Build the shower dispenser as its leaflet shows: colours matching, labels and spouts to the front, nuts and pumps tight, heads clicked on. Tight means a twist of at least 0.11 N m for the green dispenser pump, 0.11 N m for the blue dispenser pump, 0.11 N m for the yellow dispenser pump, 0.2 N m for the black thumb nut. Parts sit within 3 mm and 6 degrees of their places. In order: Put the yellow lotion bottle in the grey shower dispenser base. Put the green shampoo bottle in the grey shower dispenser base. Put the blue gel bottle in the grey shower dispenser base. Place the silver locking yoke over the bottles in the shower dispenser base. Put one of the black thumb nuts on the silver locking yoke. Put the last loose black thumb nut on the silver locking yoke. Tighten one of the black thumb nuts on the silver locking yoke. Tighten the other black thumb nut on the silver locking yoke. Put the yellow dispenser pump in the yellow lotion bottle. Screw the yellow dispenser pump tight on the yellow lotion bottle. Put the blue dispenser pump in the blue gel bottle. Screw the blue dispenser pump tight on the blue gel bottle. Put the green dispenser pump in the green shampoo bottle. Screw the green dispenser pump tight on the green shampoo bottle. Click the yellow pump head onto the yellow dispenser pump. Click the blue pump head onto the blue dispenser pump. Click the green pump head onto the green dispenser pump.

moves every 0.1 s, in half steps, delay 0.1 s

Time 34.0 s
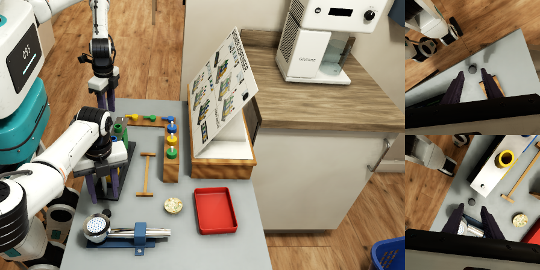C540 R452687392500600500590500543045e436603320 L433691494500600500531500595045e415597562

R500534500
hold
R500500500
R500500500
R500504500
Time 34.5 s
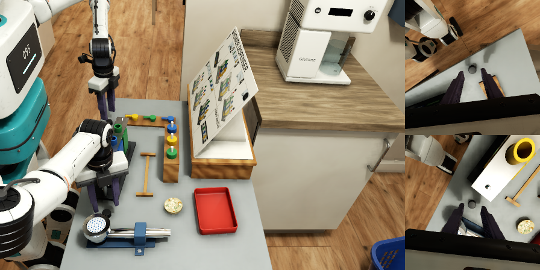C540 R452691392500600500590500544045e437605321 L433691494500600500531500595045e415597562

R498524499e503506503
R496544498501500498500e504514506
R498546499
R500538500500500500469
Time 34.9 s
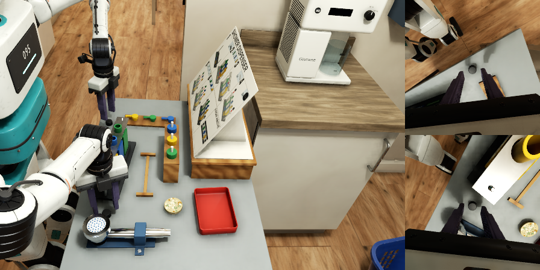C540 R451699391500600500590500544045e437608321 L433692494500600500531500595045e415597562

R500522500
hold
hold
hold
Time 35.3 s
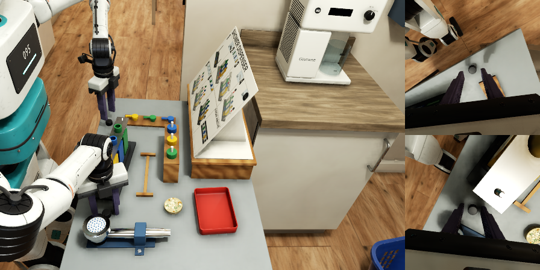C540 R451702391500600500590500544037e438609322 L433691494500600500531500595045e415597562

hold
R502494501500496500500
R500464500500480500500
R500434500500460500500
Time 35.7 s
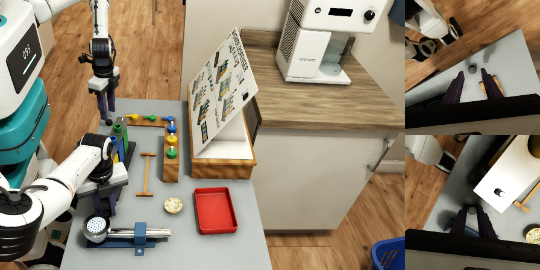C540 R452700391500600500588500547025e437608321 L433691494500600500531500595045e415597562

R500420500500432500500
R500418500500408500500
R500428500499398502500e493458497
R498440504497394501500e499466502
